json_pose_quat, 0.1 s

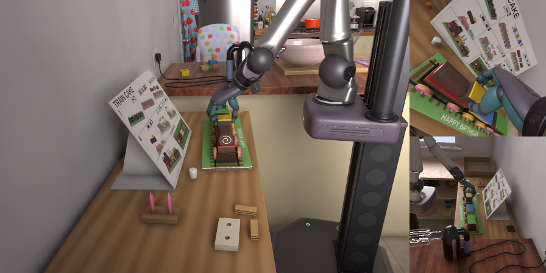R 420 156 116, 7 -25 -96, 96 29 -1, 42, tips 15 15 125, 24 72 125, 7 71 126, -10 41 61, -21 40 55. Base. Camera 203 1124 494, 26 -88 -40, -96 -27 -4
{"arm": {"position": [0.420, 0.156, 0.116], "rotation": [0.103, 0.590, 0.797, -0.083], "gripper": 0.042, "thumb": [0.015, 0.015, 0.125], "index": [0.024, 0.072, 0.125], "middle": [0.007, 0.071, 0.126], "ring": [-0.010, 0.041, 0.061], "little": [-0.021, 0.040, 0.055]}, "base": [0.000, 0.000, 0.000]}

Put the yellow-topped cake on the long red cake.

{"arm": {"position": [0.420, 0.156, 0.113], "gripper": 0.027, "thumb": [0.015, 0.018, 0.124], "index": [0.023, 0.071, 0.125], "middle": [0.007, 0.069, 0.125]}}
